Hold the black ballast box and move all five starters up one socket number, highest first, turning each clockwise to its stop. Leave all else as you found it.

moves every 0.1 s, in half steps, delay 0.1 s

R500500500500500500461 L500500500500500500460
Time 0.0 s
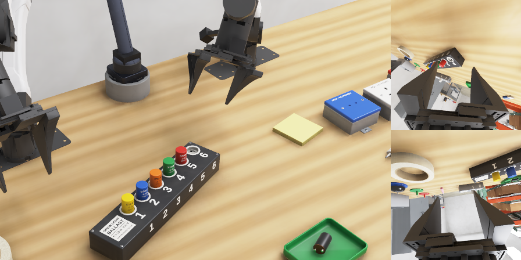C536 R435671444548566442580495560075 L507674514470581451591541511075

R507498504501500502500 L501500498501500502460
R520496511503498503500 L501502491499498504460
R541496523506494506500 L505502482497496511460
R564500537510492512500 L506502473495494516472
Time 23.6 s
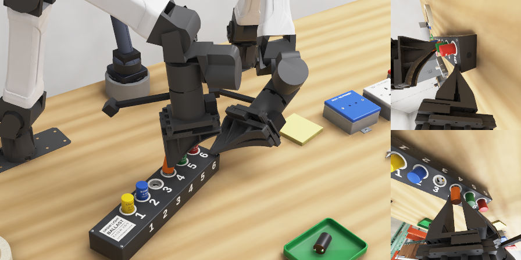C536 R491685476516599499492502600020 L510688489439542433541589519000

R501510504
R506508505
R508508506502500499500
R506508505505500490500
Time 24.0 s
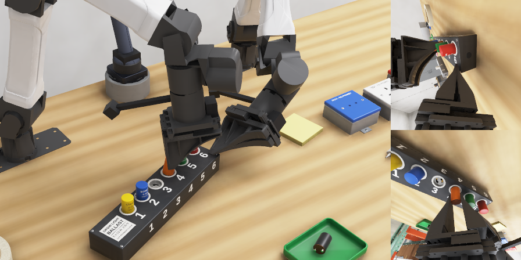C536 R491687477516599499491502600020 L510688489439542433541589519000

R501506502511500480500
R497508503515498473500
R494512502517498474500
R495514504511498482500
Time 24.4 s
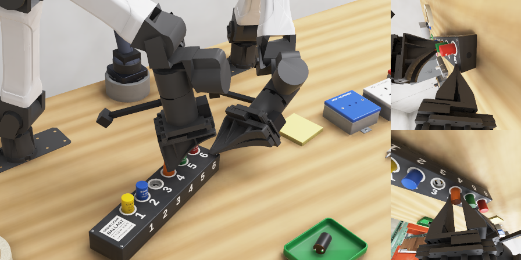C536 R490687476529596505492497600020 L510688489439542433541589519000

L510596545
hold
hold
R499510504505528503500
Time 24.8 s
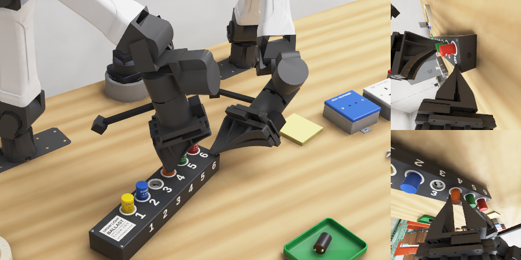C536 R490687476534594507491495599020 L510688489439542433541589519000

R501506502505560503500
R500508500506588505500
R500508500506602505500
R500510500506608505500
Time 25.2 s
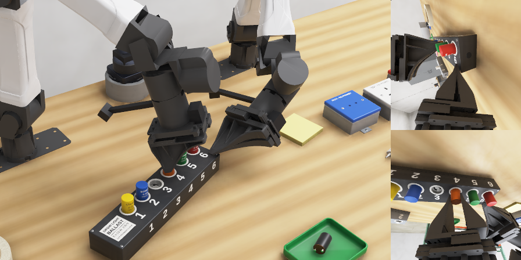C536 R491687476533594495533494594020 L510688489439542433541589519000

R498512501506602505500
R498512501506580505500
R498512501506554505500
R499512502503528503500
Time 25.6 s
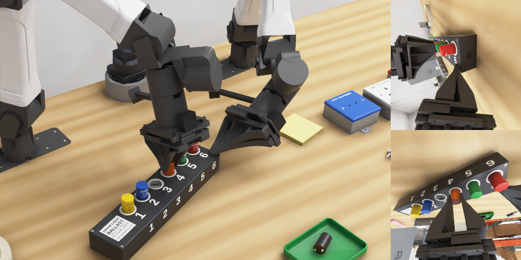C536 R491687475524595479581493558020 L510688489439542433541589519000

hold
R497512503502510501500
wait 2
R499506502502506501516
R498500501500504500500
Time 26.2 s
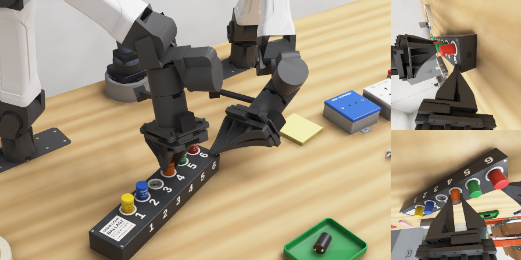C536 R491687475522595478584493554020 L510688489439542433541589519000

R499498502
R499492498500502500500
R499474498
R499454496
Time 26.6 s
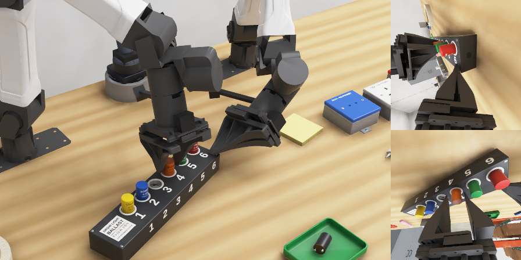C536 R490687475521595478584494554036 L510688489439542433541589519000

R491452478499504498500
R476466457501508498500
R458484438502510499500
R450494432502510499500
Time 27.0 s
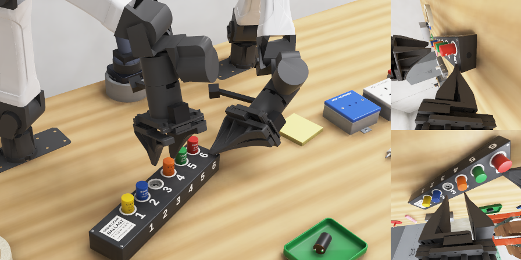C536 R487680469521595477586493551036 L510688489439542433541589519000

R458504444500508500500
R470514463500506500500
R483528480
R491538492 L510598545
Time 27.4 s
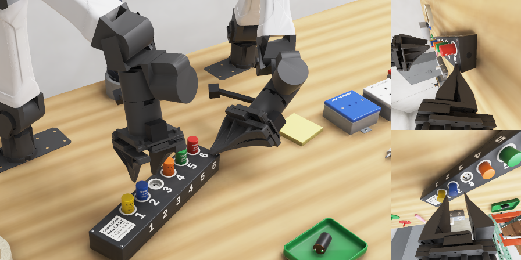C536 R480681459520595476588493547036 L510688489439542433541589519000

R498538499
R498532501 L510596545
R498520501
R499510502502500499500
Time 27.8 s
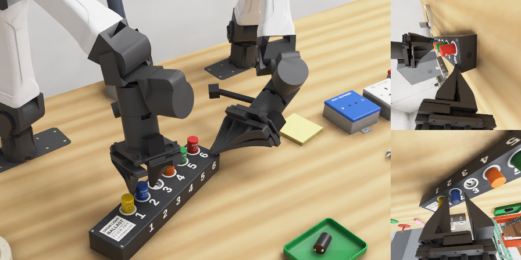C536 R480687458520595476588493546036 L510688489439542433541589519000

hold
R500504500502500499478
hold
R498504501501500502500 L510598545
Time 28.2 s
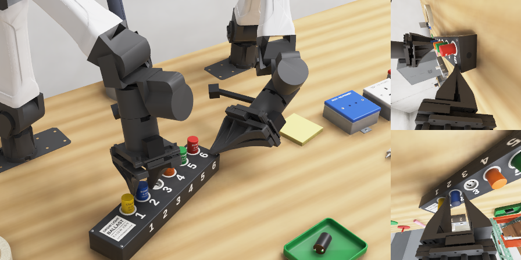C536 R480688458520595476588492546021 L510688489439542433541589519000

hold
hold
L510596545
R500502500500500500490
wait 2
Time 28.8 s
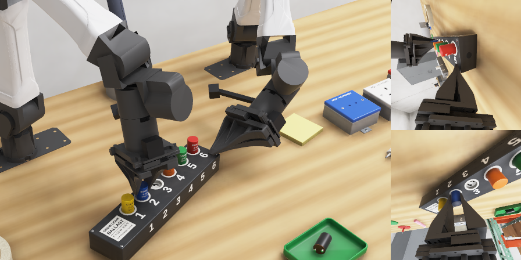C536 R480688458520595476588493546020 L510688489439542433541589519000

L510598545
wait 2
R499500502500474500500 L510596545
R495498504498444501500
R495498506496416499500
R495498506496400499500
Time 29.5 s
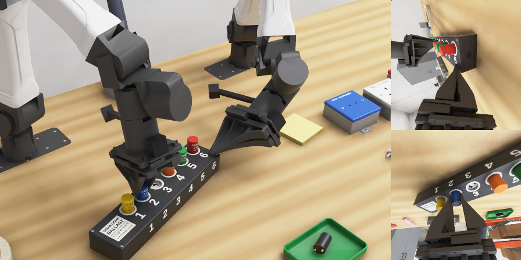C536 R479688458525595481576493565020 L510688489439542433541589519000

R495500504496392499500
R497504503496398499500
R497502505498420499500
R499500504499446498500
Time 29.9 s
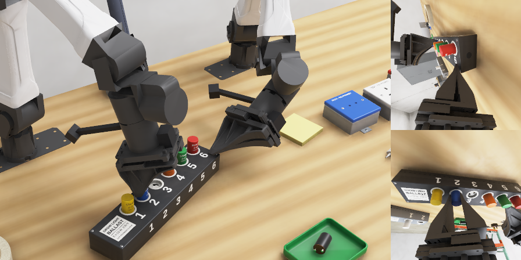C536 R479688458534594498519495598020 L510688489439542433541589519000

R499494504500466500500
R499488504500478500500
R501478502500492500500
R501472502502502499500
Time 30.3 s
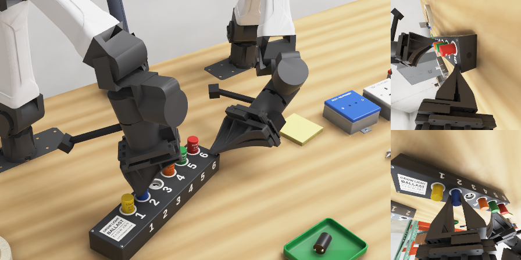C536 R479686458534594504498496600020 L510688489439542433541589519000

R501472502502508499500
R502476506500508500500
R504486507497506505500
R510496514495502512500
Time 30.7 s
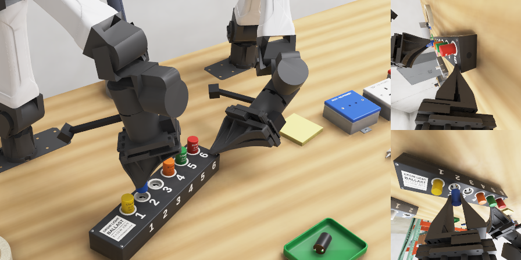C536 R479682459534594503502496600020 L510688489439542433541589519000

R518502524491502519500
R523508533489502524500
R521514533490502522500
R517518528493502517500
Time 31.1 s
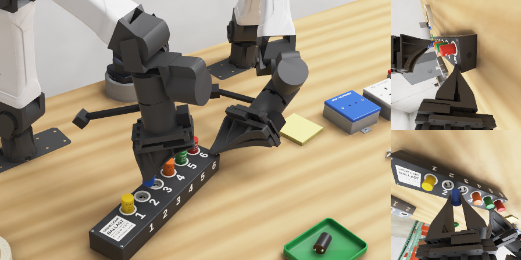C536 R482683464521598497503502600020 L510688489439542433541589519000

R510516518
R505510509
R503504503
hold
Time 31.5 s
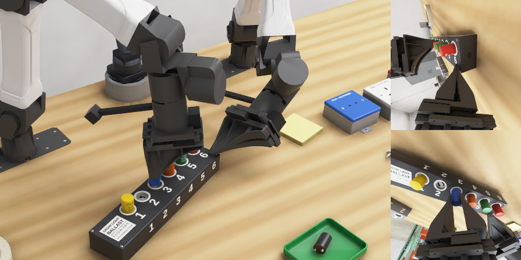C536 R484686467516599495504505600020 L510688489439542433541589519000

L510598545
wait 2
R498506501501500502500
R498508501501498504500 L510596545
R501508502
R504508501
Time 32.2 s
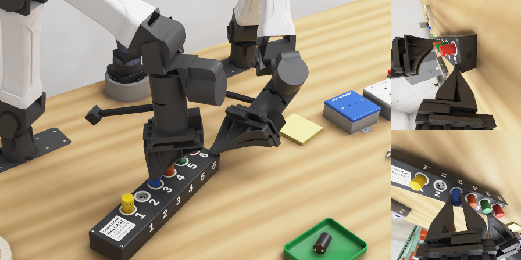C536 R484686467515599495503504600020 L510688489439542433541589519000

R509506503 L510598545
R510506505499500498500
R506506505505500490500
R502508501511500480500
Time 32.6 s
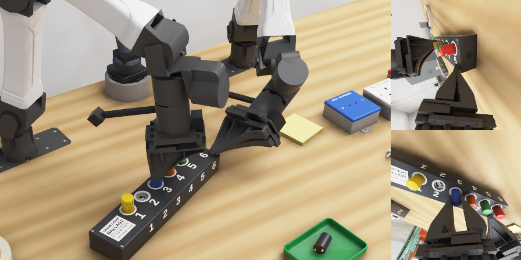C536 R485687468515599495503504600020 L510688489439542433541589519000

R501510502515500473500 L510596545
R499514502515500473500
R499514502511498482500
L510598545
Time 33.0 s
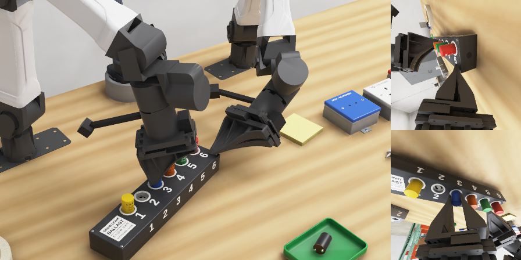C536 R484688467531595502504496600020 L510688489439542433541589519000

hold
hold
R501508504504530499500
R503506503504562499500
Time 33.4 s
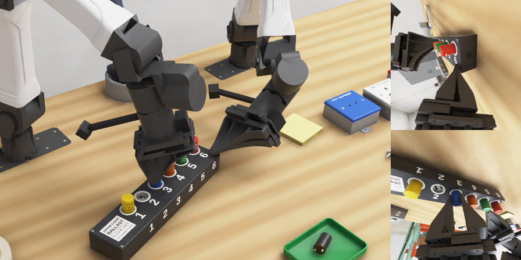C536 R484688467532595503505496600020 L510688488439542433541589519000

R503506503504588501500
R503508503505602503500
R502510501505606503500
R502512501505600503500
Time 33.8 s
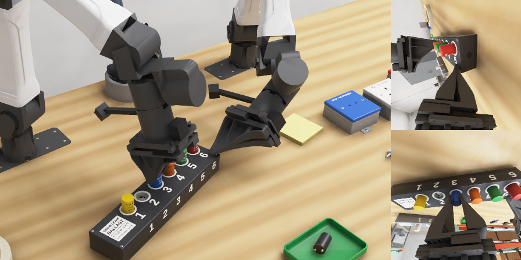C536 R485688467528595486561494579020 L510688488439542433541589519000

R502512499504580501500
R500512500504556501500
R500512500502530501500
hold
